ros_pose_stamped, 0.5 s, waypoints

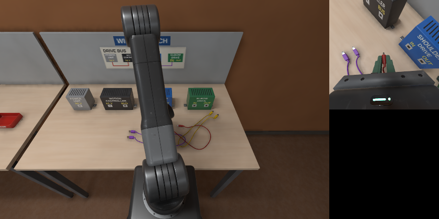R 470 93 89, 52 40 -75, 79 -57 24, 11. Base. Head 0 48. Camera -89 1 777, 67 0 -74, 0 -100 0
pose: {position: {x: 0.4703, y: 0.0928, z: 0.0894}, orientation: {x: -0.815, y: -0.461, z: -0.348, w: 0.049}}
gripper: {position: 0.0111}
base: {forward: 0.0000, left: 0.0000, turn_left: 0.000}
head: {pan: -0.001, tilt: 0.837}

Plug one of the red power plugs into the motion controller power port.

pose: {position: {x: 0.5082, y: 0.2527, z: 0.0846}, orientation: {x: -0.844, y: -0.333, z: -0.418, w: -0.042}}
gripper: {position: 0.0004}
